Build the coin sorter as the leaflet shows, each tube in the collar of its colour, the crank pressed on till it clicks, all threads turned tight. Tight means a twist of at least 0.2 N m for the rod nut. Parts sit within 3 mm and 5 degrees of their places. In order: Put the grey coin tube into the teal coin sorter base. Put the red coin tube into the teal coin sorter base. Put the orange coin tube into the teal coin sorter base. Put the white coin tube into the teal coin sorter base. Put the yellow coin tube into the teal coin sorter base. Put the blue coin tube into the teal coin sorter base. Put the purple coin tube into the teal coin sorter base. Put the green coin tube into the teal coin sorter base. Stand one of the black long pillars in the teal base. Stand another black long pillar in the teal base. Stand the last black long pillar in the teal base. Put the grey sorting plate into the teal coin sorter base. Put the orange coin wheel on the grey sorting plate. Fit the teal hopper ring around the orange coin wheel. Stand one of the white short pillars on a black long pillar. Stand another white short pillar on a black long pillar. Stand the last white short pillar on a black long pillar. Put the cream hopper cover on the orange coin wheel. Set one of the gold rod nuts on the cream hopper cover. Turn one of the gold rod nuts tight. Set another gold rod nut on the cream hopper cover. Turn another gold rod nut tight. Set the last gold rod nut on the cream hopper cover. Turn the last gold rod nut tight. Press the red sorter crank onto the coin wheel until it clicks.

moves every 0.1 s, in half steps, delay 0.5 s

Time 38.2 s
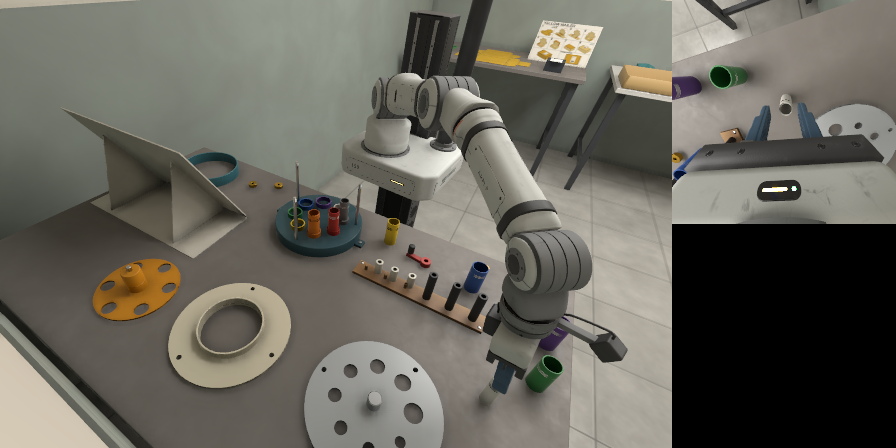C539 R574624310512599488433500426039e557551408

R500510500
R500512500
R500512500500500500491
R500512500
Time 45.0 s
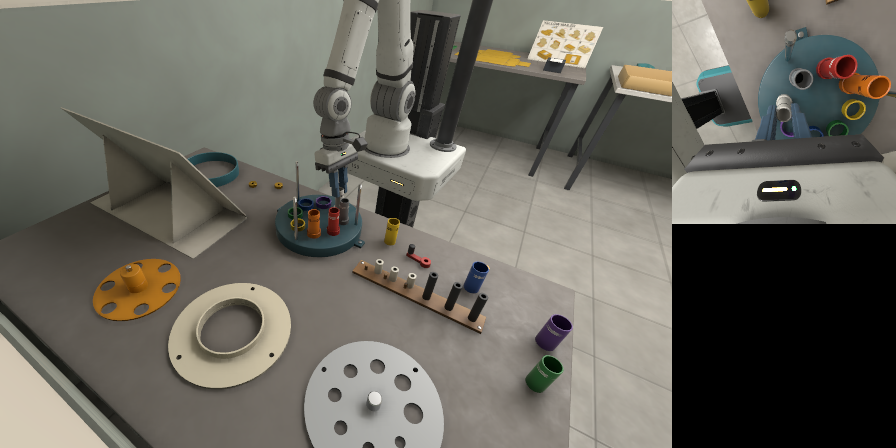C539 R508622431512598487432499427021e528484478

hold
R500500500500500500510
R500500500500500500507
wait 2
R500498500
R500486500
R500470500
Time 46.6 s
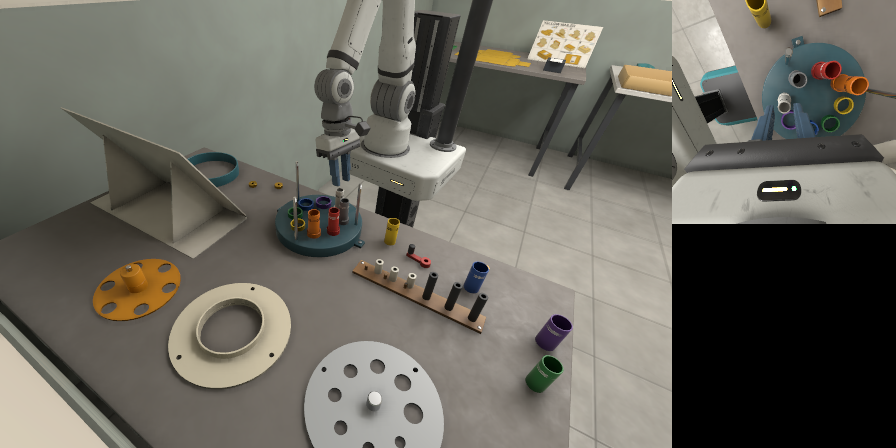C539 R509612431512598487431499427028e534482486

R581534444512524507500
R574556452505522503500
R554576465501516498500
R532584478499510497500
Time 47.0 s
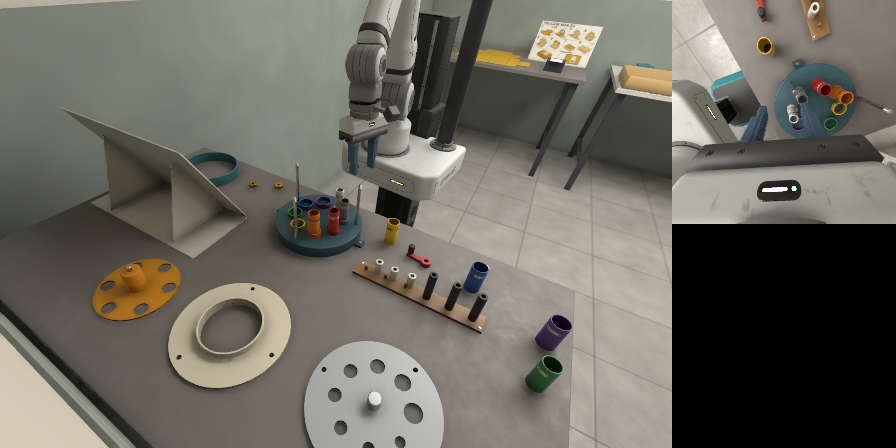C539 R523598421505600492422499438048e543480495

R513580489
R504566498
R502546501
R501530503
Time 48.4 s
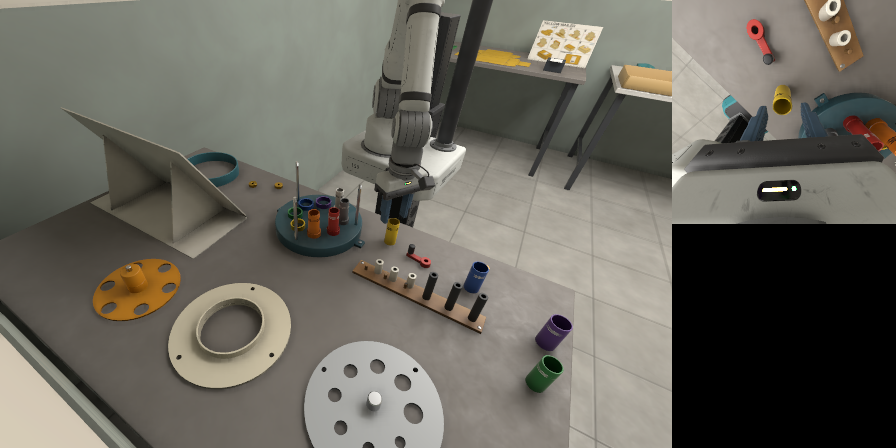C539 R543624409500600500411500454048e545488463

R502510501
R503510499
R503510499
R500510500
R500510500
R500512500
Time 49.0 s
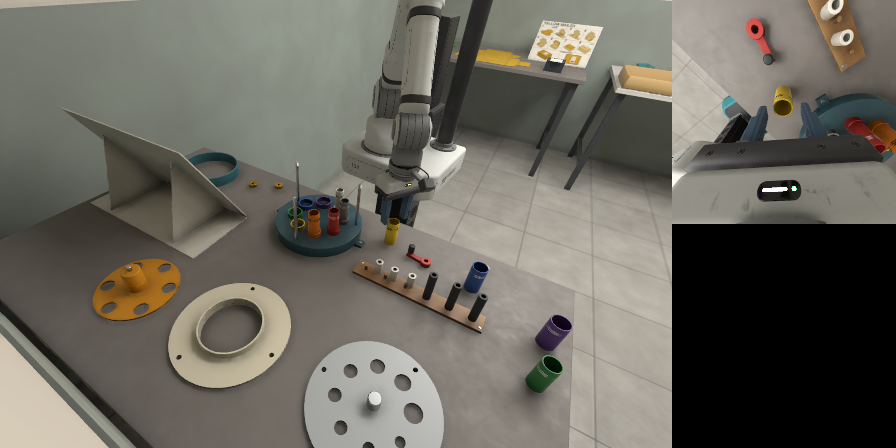C539 R543625409500600500411500454048e545489462

R500512500
R500510500500500500491
R500510500
R500508500
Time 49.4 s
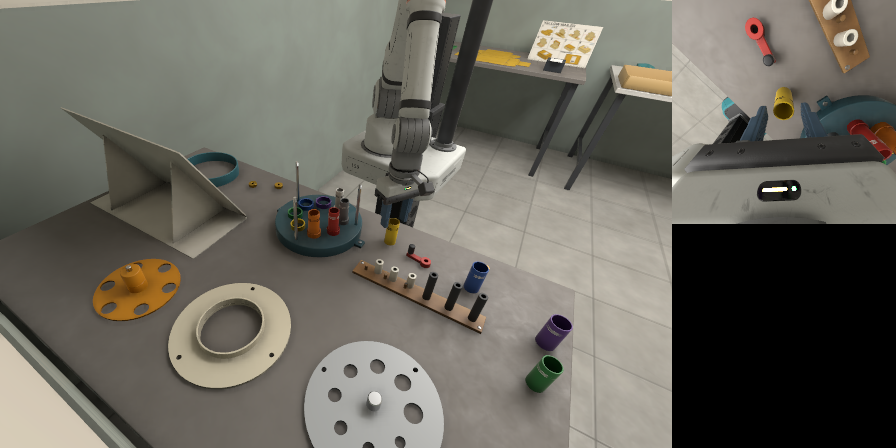C539 R543627409500600500411500454048e545490460

hold
hold
R500500500500500500462
R500500500
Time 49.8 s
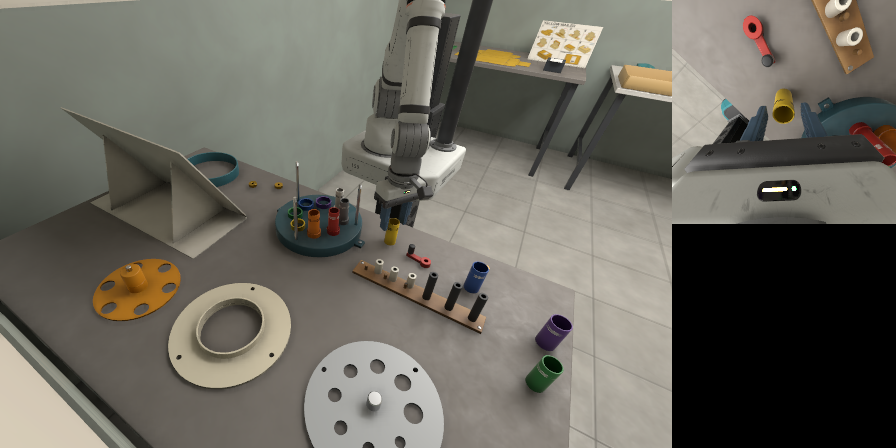C539 R543630409500600500411500454043e545491458

hold
hold
hold
hold
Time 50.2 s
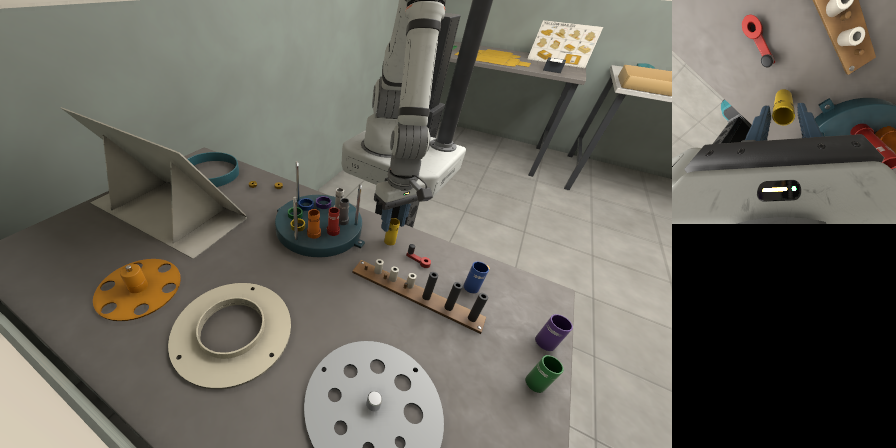C539 R543630409500600500411500454034e545491457

R500486500
R500468500
R498448499
R494432499
R475420492
R453418485
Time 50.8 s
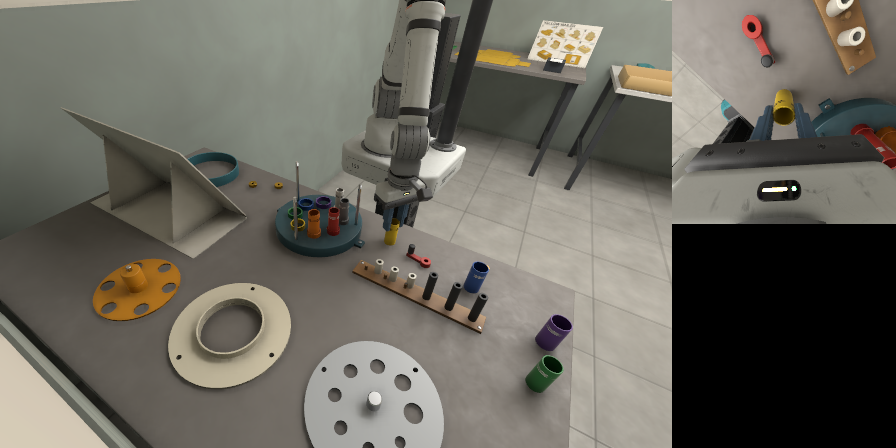C539 R543630409500600500411500454030e545491457

R432426477502502501500
R420438477
R410450483499502502500
R402460487499502502500
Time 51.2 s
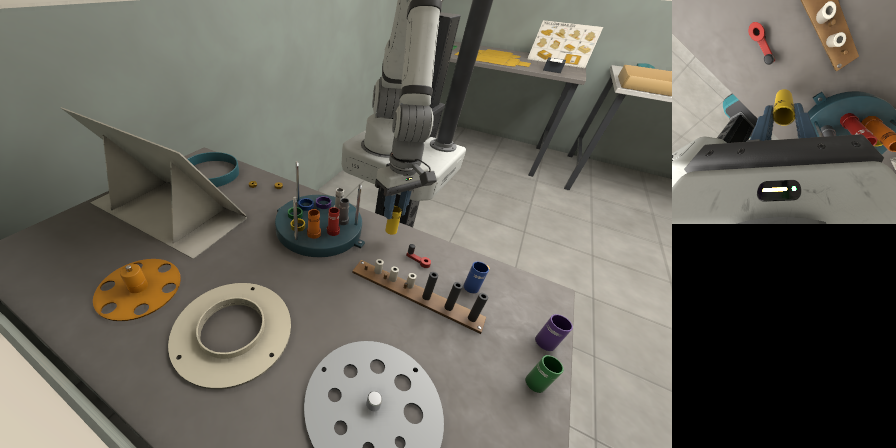C539 R542618409500600499411500454030e545487465

R398468494
R397476500500502500500
R397486512499504502500
R398498522
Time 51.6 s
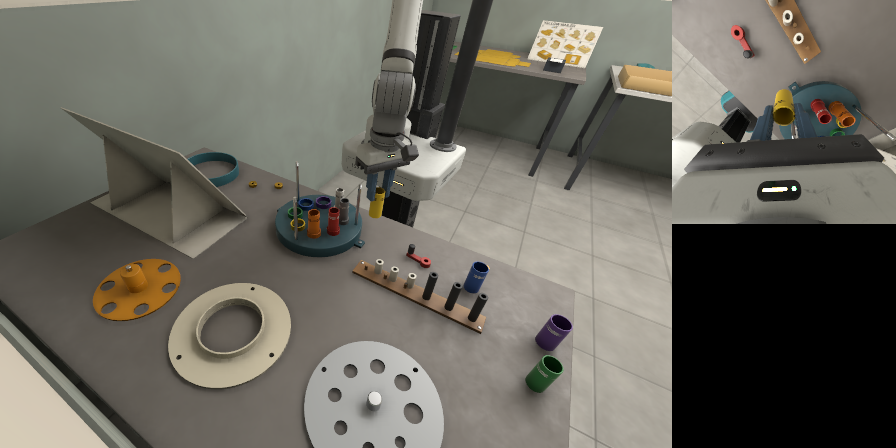C539 R527604404500600500411500455030e541484474

R402516529
R410534532500502500500
R431554528
R451568522
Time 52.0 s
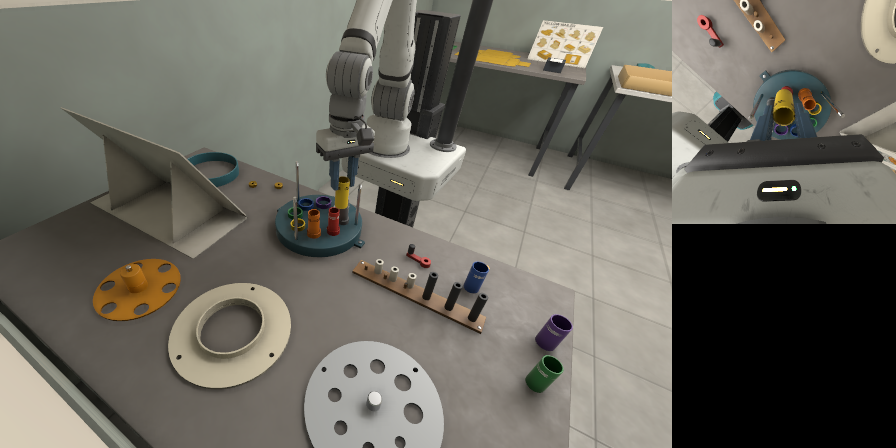C539 R506597403501600499410500456030e535484475

R476568513
R492558505
R502542501
R503528499
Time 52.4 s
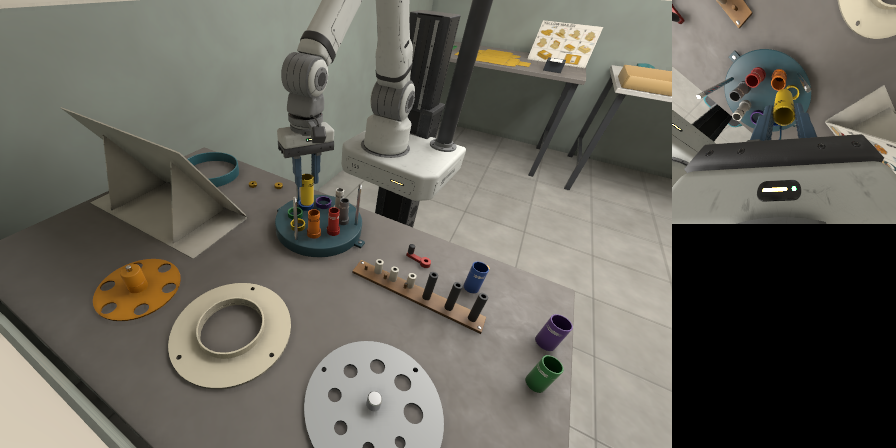C539 R486602409501600499409500458030e527486473

R500514500
hold
hold
hold
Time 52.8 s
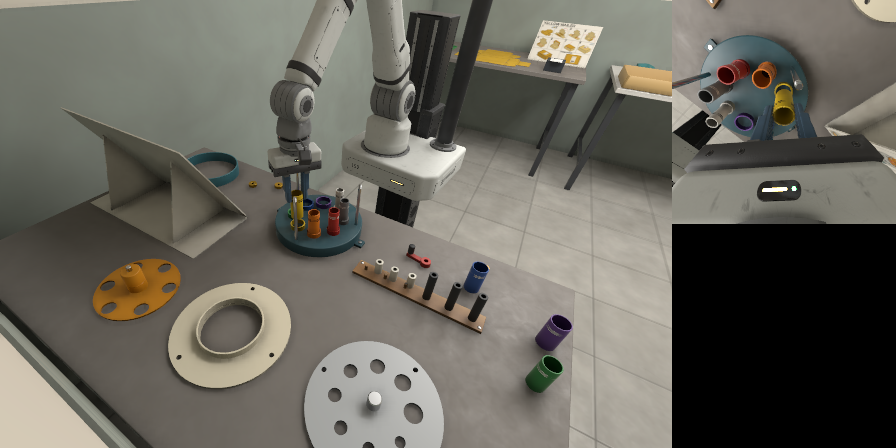C539 R481614412500600499409500458030e520490467

hold
hold
hold
R500502500
R502506501
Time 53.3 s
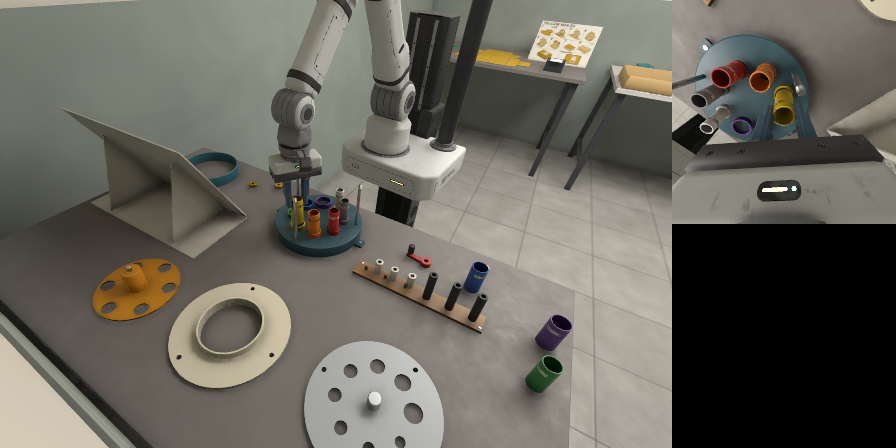C539 R481618411500600499409499458030e519491465

R502510501
R500510500
R500510500
R500510500
R500510500
R500510500
R500510500
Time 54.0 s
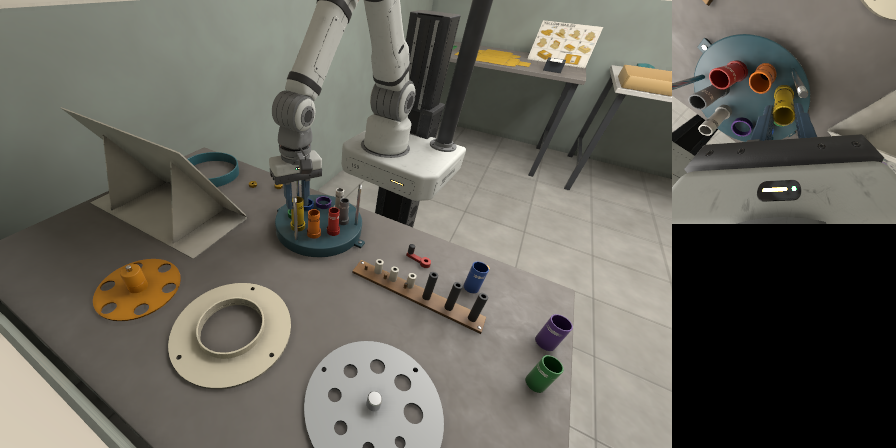C539 R482619412500600499409499458030e519492465

R500510500
R500508500
hold
hold
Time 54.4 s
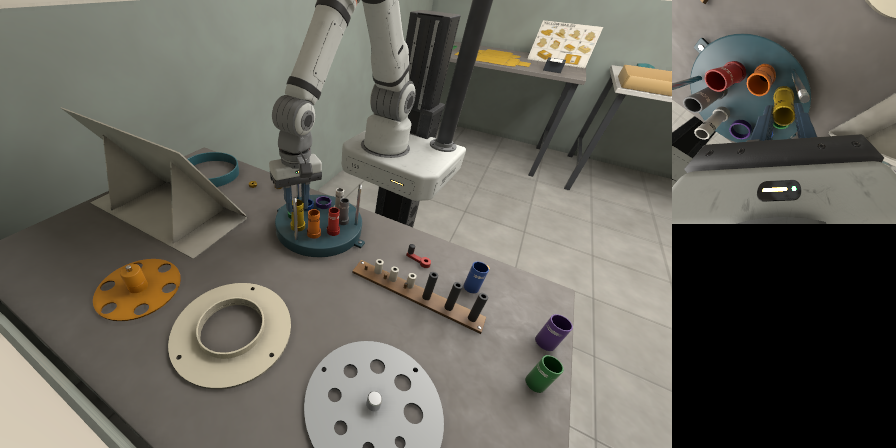C539 R482621412500600499409499458030e518493463

R500502500500500500510
R500502500500500500506
hold
hold
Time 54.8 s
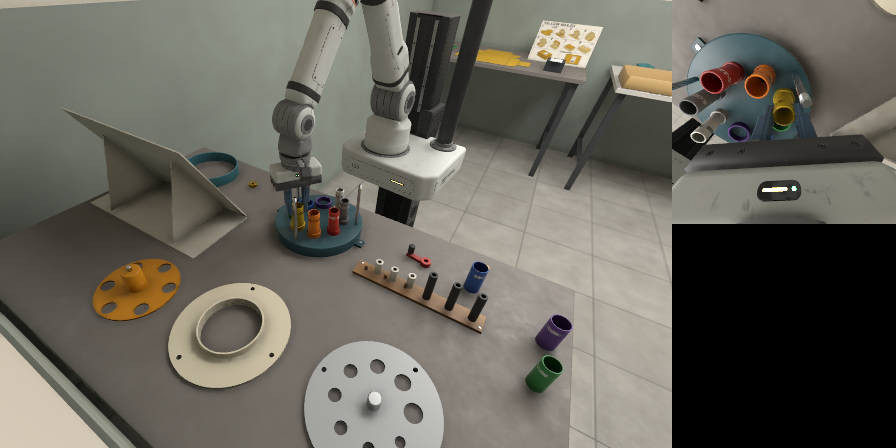C539 R482623412500600499409500458030e517493462

R500490500
R500476500
R500456500
R501436503
R511420497500502500517
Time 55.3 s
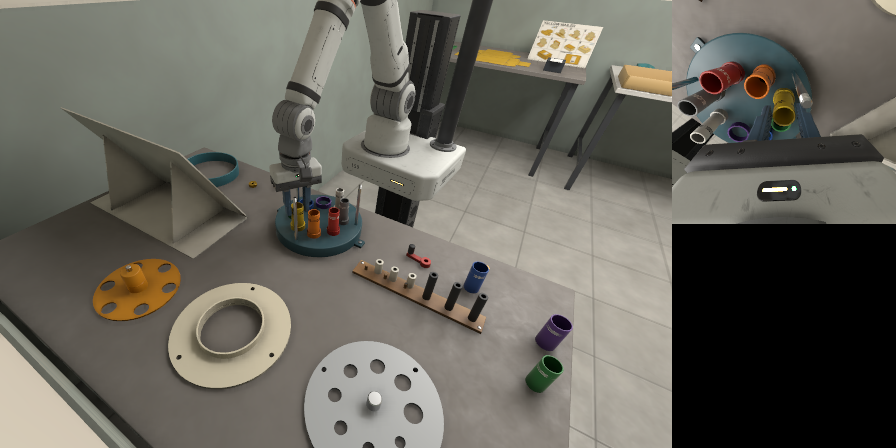C539 R482623411500600499409500458036e517494462

R530410490
R555422479503502499500
R579444471503502499500
R593472463500504500500
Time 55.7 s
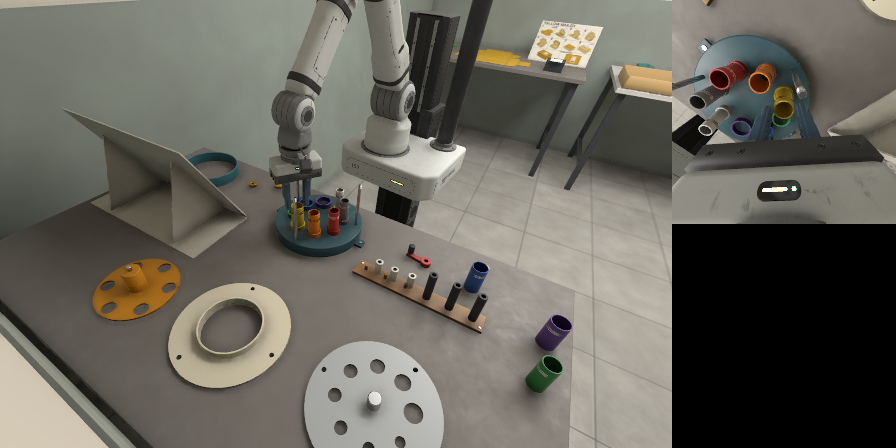C539 R482617411500600499409499458036e519492465

R599496460500504500500
R601512461500504500500
R601524461501504498500
R600530463499504497500
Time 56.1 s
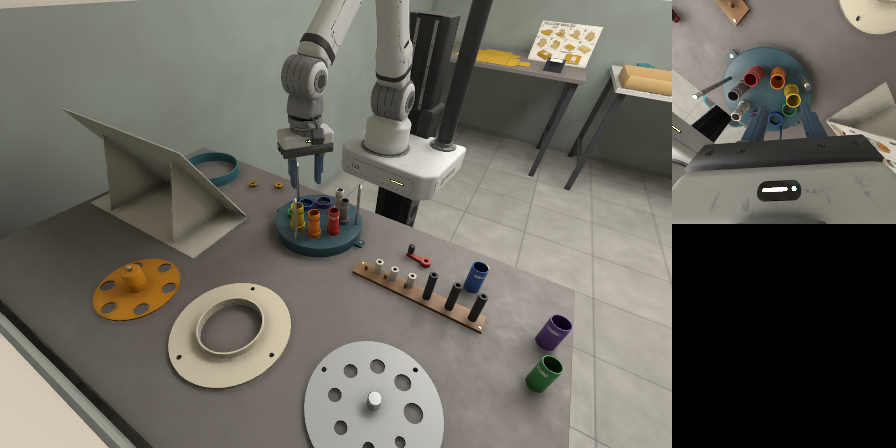C539 R490600409500600500409500459051e527486473

R598532462498504499500
R598534462500504500500
R599534460500504500500
R599534460
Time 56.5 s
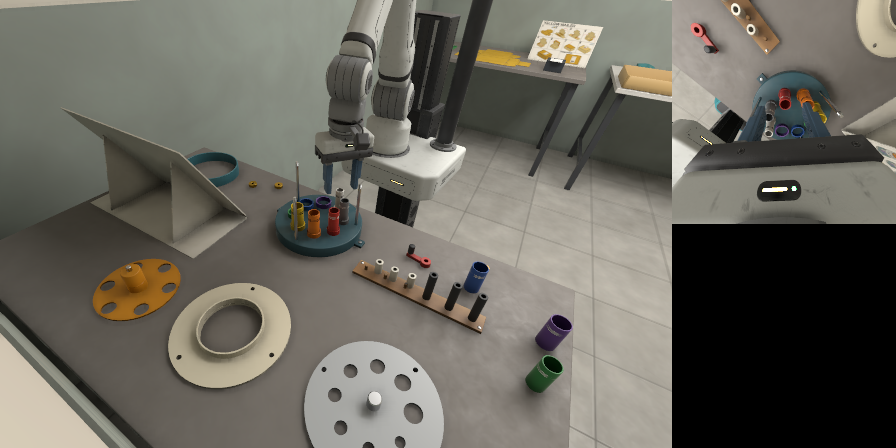C539 R511599401499600500408499462053e535485472

R598534462499504497500
R598532462
R599532460498504499500
R601530461500504500500
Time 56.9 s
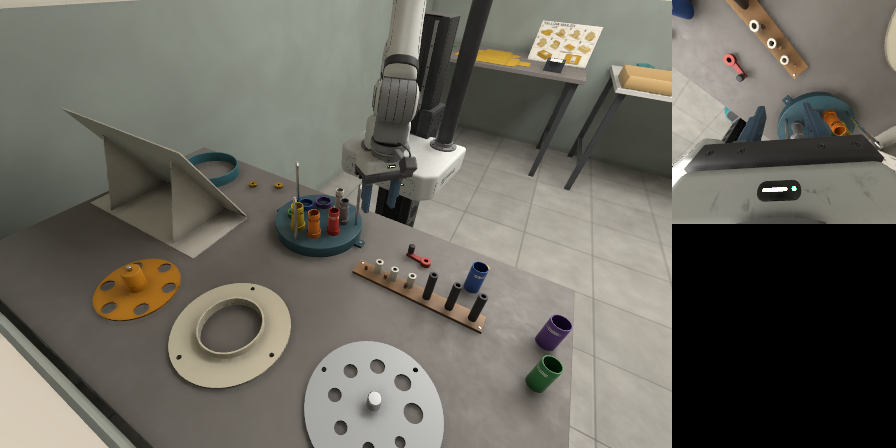C539 R532606393499600500406499465053e541487465

R601530461500504500500
R598526462498504499500
R593524463498504499500
R581520467
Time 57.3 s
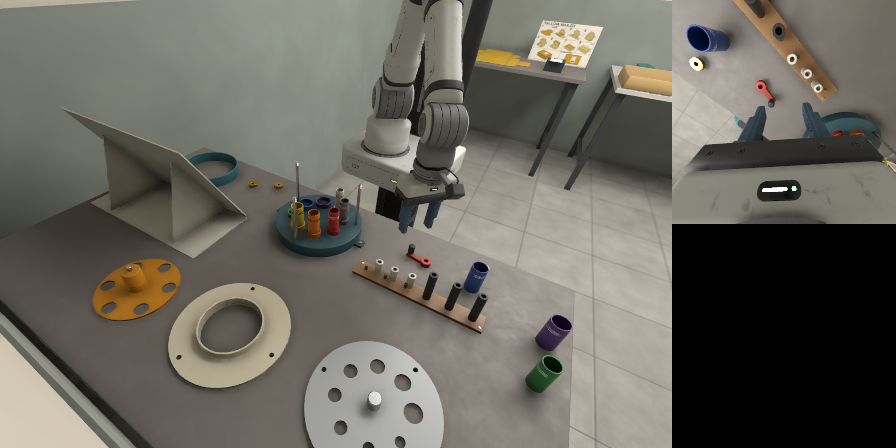C539 R550612386500600500406500467053e548491456

R566516472499502497500
R545514483
R523516493500502500500
R508516498
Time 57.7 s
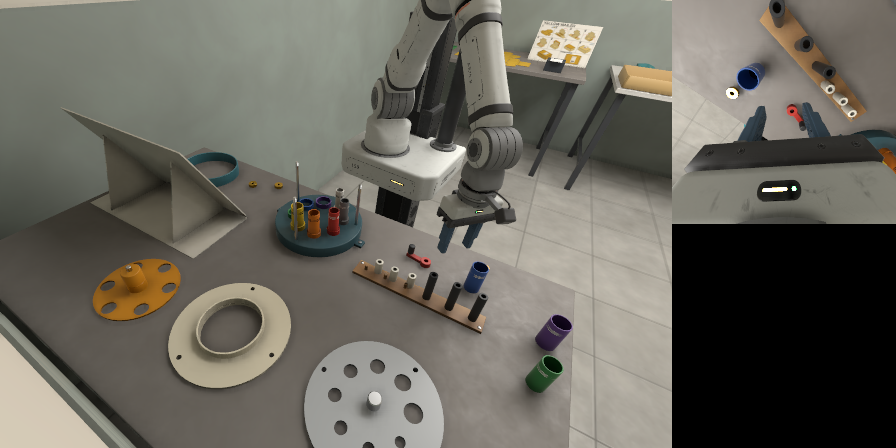C539 R574618377499600500405499470053e558498447

hold
R498502499
hold
hold
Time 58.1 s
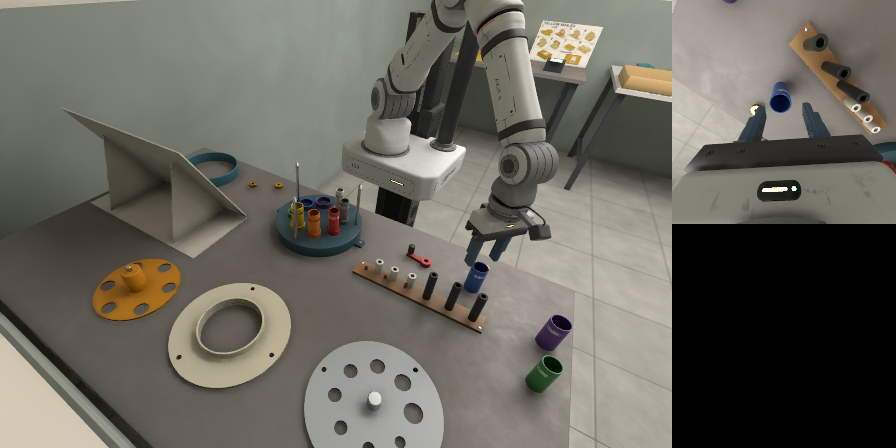C539 R586622372500600500404500471053e565503442

hold
hold
hold
R500502500
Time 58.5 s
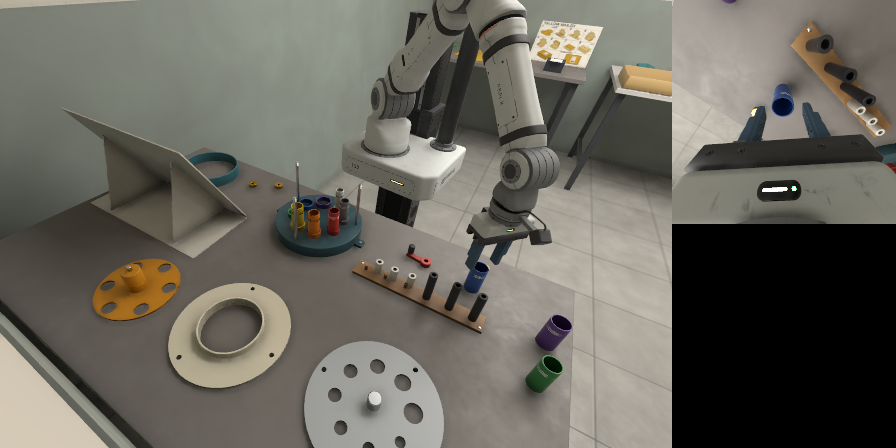C539 R586624372499600500404500472053e566505440

R502506501
R503508502
R502510501
R500510500
R500510500
R500510500
R500510500
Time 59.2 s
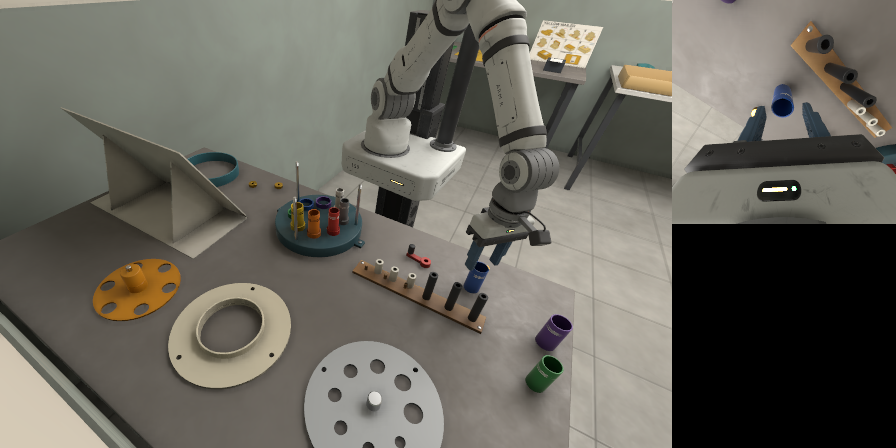C539 R586624372500600500404500472053e566505440

R500510500
R500510500
R499510502498498499491
R500510500
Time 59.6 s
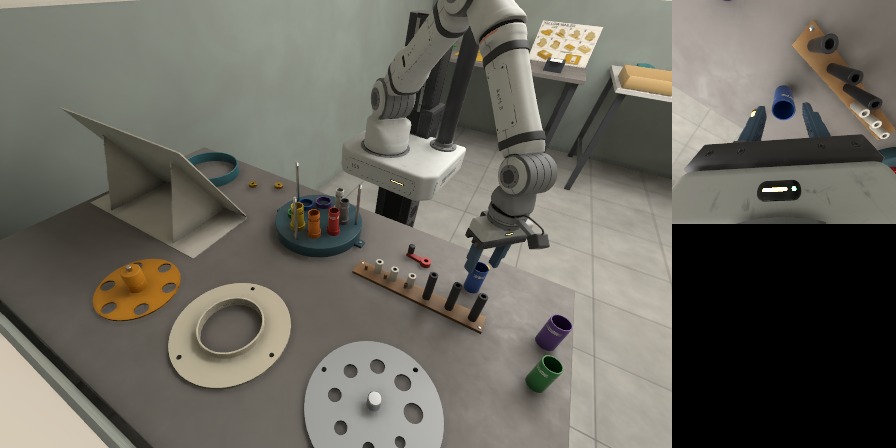C539 R587627372500600500404500472053e566506439

R500508500500500500500
hold
hold
R499500502500500500460
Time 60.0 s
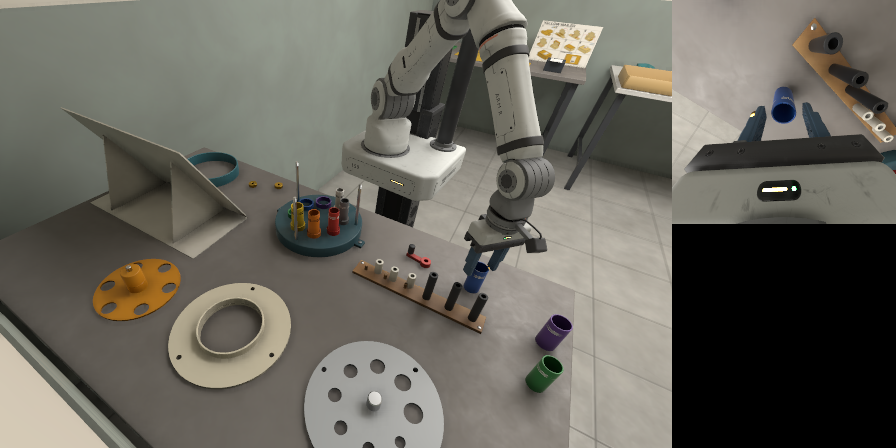C539 R587629372500600500404500472053e567507438

R500500500500500500460
R500500500500500500465
hold
hold
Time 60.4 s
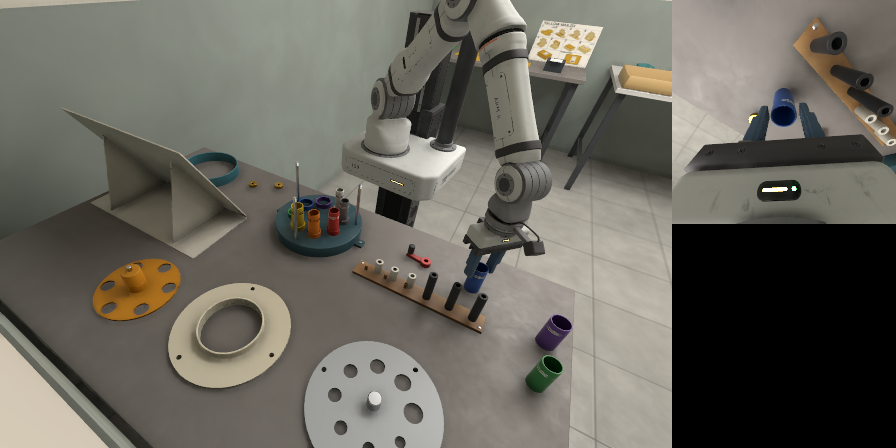C539 R587631372500600500404500471044e567507437

hold
hold
hold
R499484502
